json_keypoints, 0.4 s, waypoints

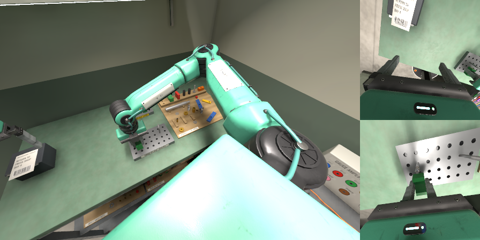R 473 -88 934, 0 0 -100, -20 -98 0, 28. L 567 238 1093, 0 0 -100, 0 -100 0, 110. Base. Head -40 48. Camera 117 -50 1440, 51 -43 -75, -64 -77 0
{"right": {"points": [472.3, -87.5, 1053.6, 477.3, -64.6, 933.5, 467.8, -111.4, 933.7]}, "left": {"points": [566.8, 238.5, 1212.9, 566.6, 173.4, 1093.0, 566.5, 303.4, 1092.9]}, "base": [0.0, 0.0, 0.000], "head": [-0.695, 0.843]}

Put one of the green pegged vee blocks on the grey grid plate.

{"right": {"points": [472.4, -88.6, 1051.4, 474.4, -79.3, 931.4, 470.6, -99.1, 931.5]}, "left": {"points": [566.4, 238.8, 1213.0, 566.3, 173.8, 1093.0, 566.3, 303.8, 1093.0]}, "base": [-0.1, 0.1, 0.000]}
